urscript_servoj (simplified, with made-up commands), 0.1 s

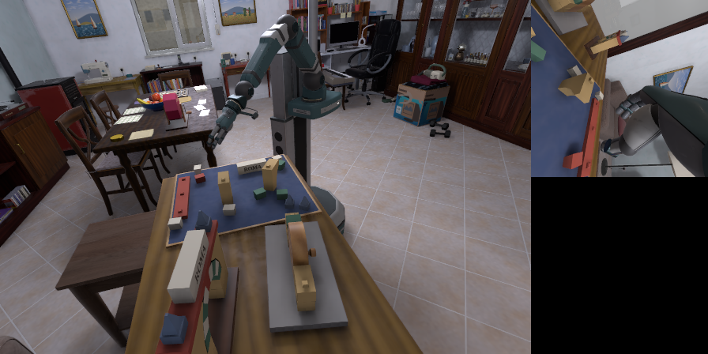R joints 87 34 94 -7 -35, 89 -702 191, -32 -44 -84, 50 -83 24, 57, tips 15 11 125, 21 82 126, 4 83 126. Torso joints 636. Base. Camera 872 -1216 589, -61 59 -53, 73 68 -9
servoj([1.5199, 0.6003, 1.6426, -0.1179, -0.6131])
rq_move(105)
set_thumb([0.015, 0.011, 0.125])
set_index([0.021, 0.082, 0.126])
set_middle([0.004, 0.083, 0.126])
set_torso([0.636])
set_base([0.000, 0.000, 0.0000])

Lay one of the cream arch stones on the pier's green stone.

servoj([1.5179, 0.6011, 1.6415, -0.1174, -0.6128])
set_base([-0.053, -0.001, 0.0416])
